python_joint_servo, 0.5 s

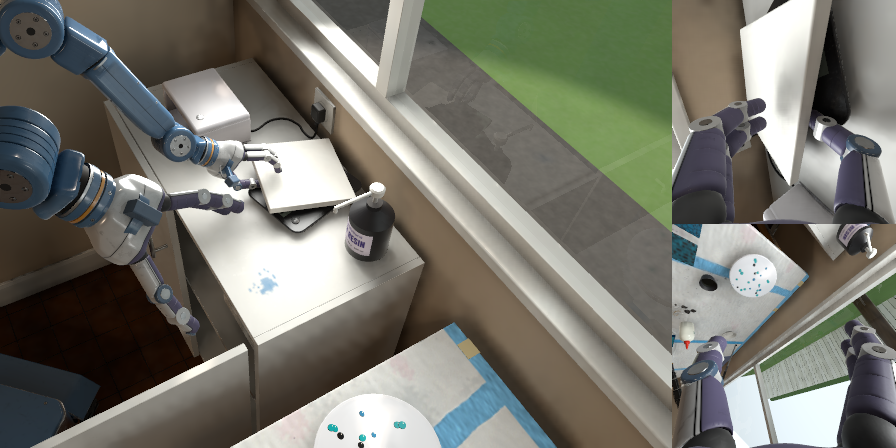R joints 118 -18 1 9 -72 -65, 787 28 815, 64 23 -74, -1 96 29, 126, tips 0 -75 146, 12 74 147, -12 74 147. L joints 115 34 80 19 25 -28, 698 556 407, 68 42 -60, -51 -32 -80, 43, tips 0 32 145, 12 -28 146, -12 -27 147. Torso joints 706. Camera 974 -355 1401, -8 63 -77, 97 22 9
right.servo_j([2.059, -0.316, 0.021, 0.153, -1.252, -1.127])
right.gripper.move(0.126)
right.move_thumb(0.000, -0.075, 0.146)
right.move_index(0.012, 0.074, 0.147)
right.move_middle(-0.012, 0.074, 0.147)
left.servo_j([2.008, 0.601, 1.388, 0.325, 0.429, -0.487])
left.gripper.move(0.043)
left.move_thumb(0.000, 0.032, 0.145)
left.move_index(0.012, -0.028, 0.146)
left.move_middle(-0.012, -0.027, 0.147)
torso.move(0.706)

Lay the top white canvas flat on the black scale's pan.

right.servo_j([2.071, -0.316, 0.042, 0.157, -1.242, -1.128])
left.servo_j([2.089, 0.640, 1.542, 0.300, 0.529, -0.506])
left.gripper.move(0.045)
left.move_thumb(0.000, 0.032, 0.146)
left.move_index(0.012, -0.031, 0.146)
left.move_middle(-0.012, -0.031, 0.147)
